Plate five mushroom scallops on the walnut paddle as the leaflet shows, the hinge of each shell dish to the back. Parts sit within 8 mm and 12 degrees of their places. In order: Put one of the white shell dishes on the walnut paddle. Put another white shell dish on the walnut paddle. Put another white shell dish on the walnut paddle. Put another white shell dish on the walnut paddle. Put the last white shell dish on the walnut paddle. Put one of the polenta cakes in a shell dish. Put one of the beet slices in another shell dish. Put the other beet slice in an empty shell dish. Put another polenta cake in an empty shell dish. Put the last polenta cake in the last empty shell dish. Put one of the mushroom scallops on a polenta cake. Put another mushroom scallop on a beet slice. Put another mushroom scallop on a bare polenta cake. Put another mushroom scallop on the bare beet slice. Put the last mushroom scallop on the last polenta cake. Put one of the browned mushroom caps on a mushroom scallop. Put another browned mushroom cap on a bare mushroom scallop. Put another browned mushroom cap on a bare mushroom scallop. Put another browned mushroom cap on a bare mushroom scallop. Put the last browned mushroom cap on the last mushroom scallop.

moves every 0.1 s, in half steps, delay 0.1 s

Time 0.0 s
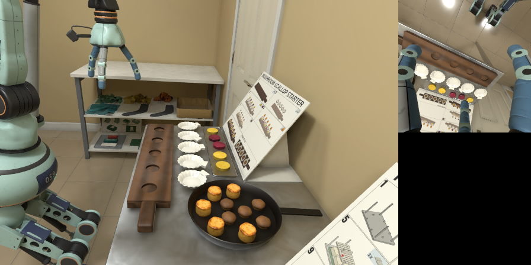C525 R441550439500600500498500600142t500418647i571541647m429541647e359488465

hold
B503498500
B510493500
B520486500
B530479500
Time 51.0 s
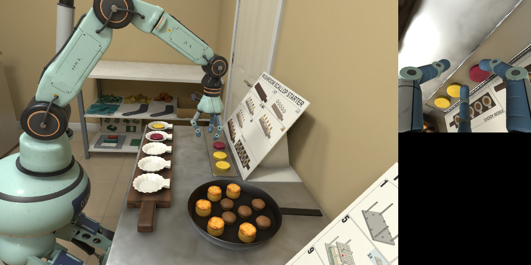C525 R522604468500600500597500524055t500464647i531518646m470518647e446504443

R547504503
R524502503501502498500
R506500500
hold
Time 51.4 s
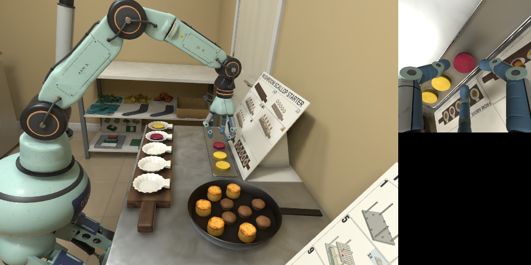C525 R531605469500600500597500522055t500464647i531518646m470518647e454510445

hold
R500524500500494500500
R500546500500488500500
R500546500
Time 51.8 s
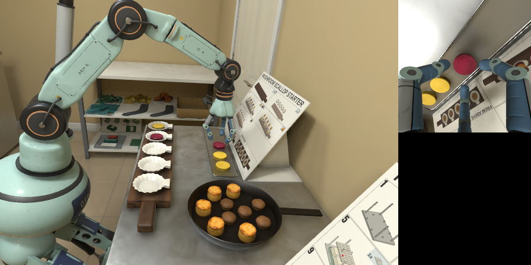C525 R531608469500600501597499525055t500464647i531518646m470518647e455510445

R500534500
R500520500
R500506500
hold
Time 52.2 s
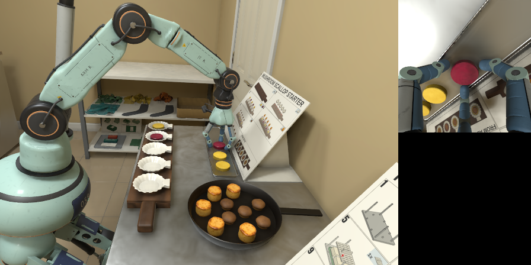C525 R531615469501600500596499527055t500464647i531518646m470518647e457513445

Rt500506500i495497500m505497500
Rt500512500i490494500m510494500
Rm510494500
Rt500502499i498499499m503498499
Rt500504497i494497497m507496496
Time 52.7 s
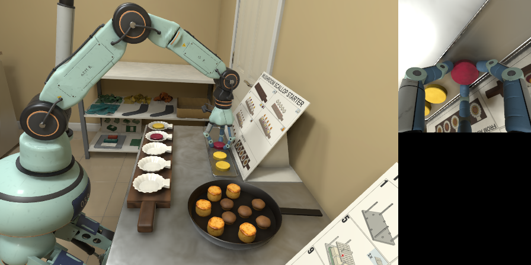C525 R531614469501600501596499527044t500471648i526515647m474515648e457513445

Ri494496497
hold
Ri494497498
Rm506497498
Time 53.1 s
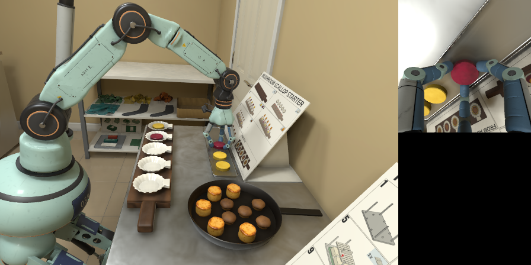C525 R531614469501600501596499527043t500470646i526515646m475515646e457513445

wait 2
R498478499
R495454495
R479446478
R460448456500498500500
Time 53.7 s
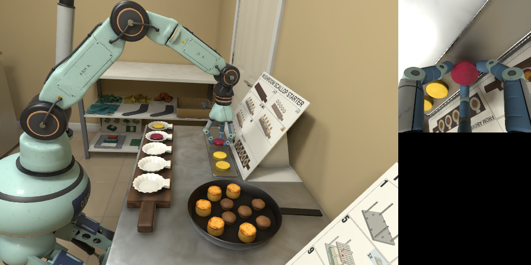C525 R531610468501600501596499527043t500470646i526515646m475515646e455511445

R442462438
R432478429499498502500
R428488424
R426494422498498501500
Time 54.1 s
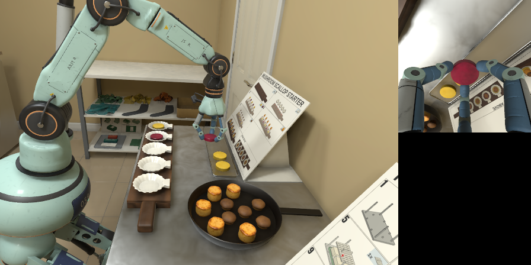C525 R519601456501600501596499529043t500470646i526515646m475515646e443501438

R428496422
R428498424499496502500
R426498422
R426496422
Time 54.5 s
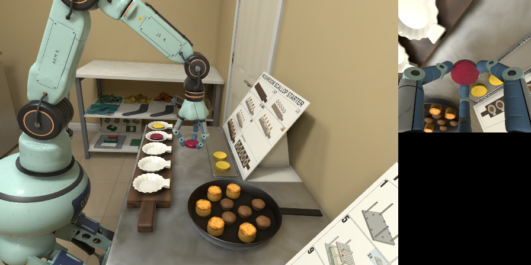C525 R503600439501600501595499531043t500470646i526515646m475515646e428493433

R430496425498498499500
R436498431
R448498446
R466498464
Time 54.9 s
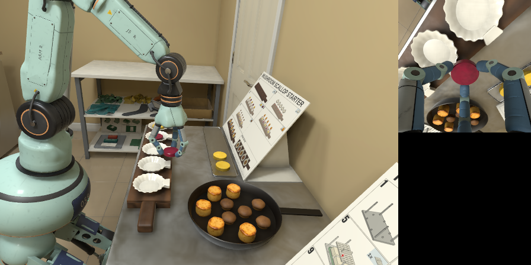C525 R489600424501600500595498532043t500470646i526515646m475515646e415489431

R483500481499498502500
hold
hold
hold
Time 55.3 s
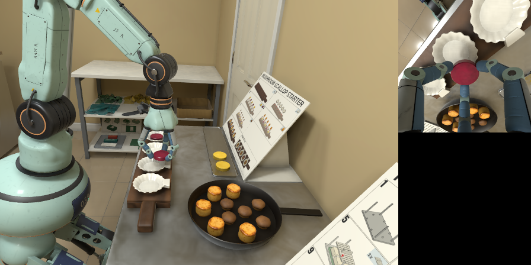C525 R482600417501600501594499533043t500470646i526515646m475515646e411489431

R484504500
R469508500t500504499m505496499
R467518499
R473528501
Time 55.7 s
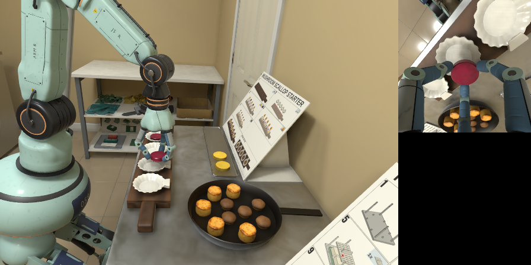C525 R479601417501600500594499533044t500470646i526515646m474515646e409488432

R485528500
R496522499t500503499i496497498m505498498
R500512500t500501500i499499500m502499500
Rt500499500i501501500m499501500
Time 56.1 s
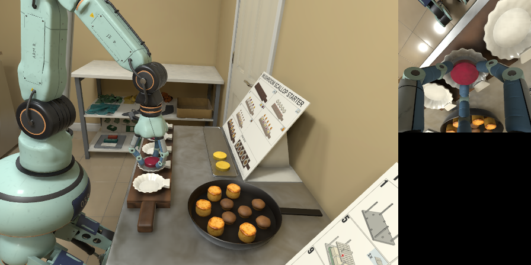C525 R475606417501600500594499533044t500470646i526515646m474514647e410488432

Rt500497500i503502500m497502500
Rt500497500
Rt500497500
Rm498501500
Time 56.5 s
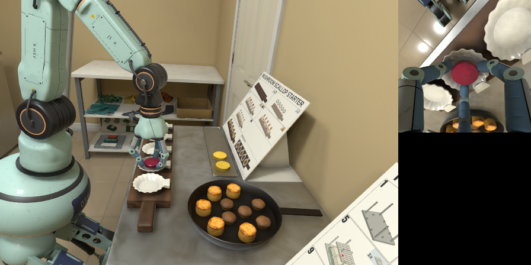C525 R475607417501600500594499533047t500469646i527516646m472516647e410488432

Rt500497500
Ri503502501m497501501
Rt500497501
Rt500497501i504502501
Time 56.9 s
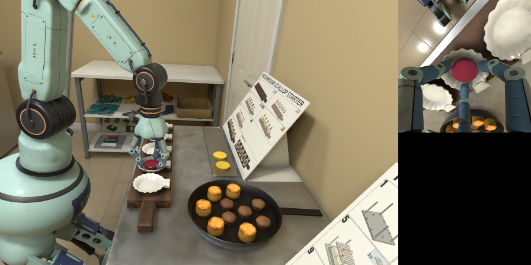C525 R476607417501600500594499533048t500468646i527516646m472516646e410488432

hold
Rt500496501i504502501m497501500
hold
R502498501t500495501i505503501m495502500
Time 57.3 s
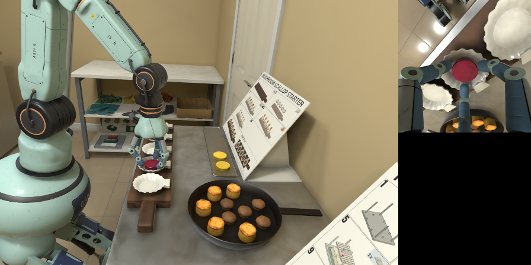C525 R476606417501600500594499533049t500468646i528516646m472516647e410488432

R507484504t500494501i506503501
R520476512500498500500i506503501m496502501
R545480525500492500500t500501500i501500500m500501500
R570490538500484500500i498499500
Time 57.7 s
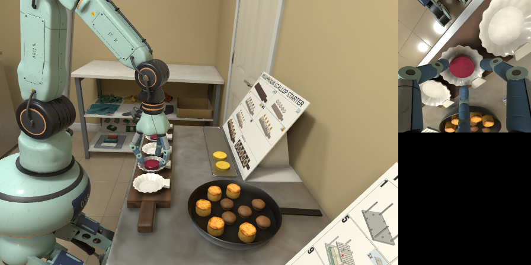C525 R477603419501600500594499533059t500462647i533519647m467517647e409488432

R586498549500480500500m502500500
R593504553500478500500
R593506553500474500500
R595508553501472498500
